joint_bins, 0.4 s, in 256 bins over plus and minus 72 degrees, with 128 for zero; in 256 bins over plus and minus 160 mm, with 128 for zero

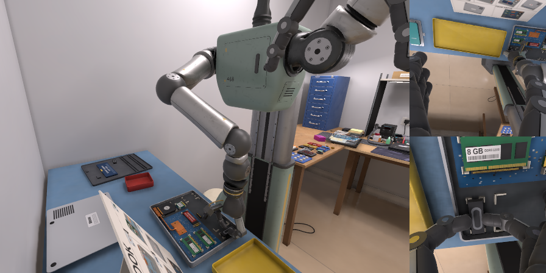R joints 71 -20 -119 80 -69 -13 -76, 307 134 20, 0 -7 -100, -4 -100 7, 12, tips 0 -17 129, 23 88 140, 0 13 132, -23 93 137. L joints -5 138 22 117 -74 47 -134, 412 364 513, 0 0 -100, 0 -100 0, 126, tips 0 76 145, 23 -74 147, 0 -74 147, -23 -74 147. Torso joints 852. Base. Camera 690 464 482, -62 -73 -28, -77 64 3

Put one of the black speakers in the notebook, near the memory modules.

128 130 133 130 123 126 128 43 128 126 128 128 134 124 128 132 128 128 131 125 128 128 128 128 128 128 128 255 128 128 128 128 128 128 128 128 128 128 128 128 128 128 128 128
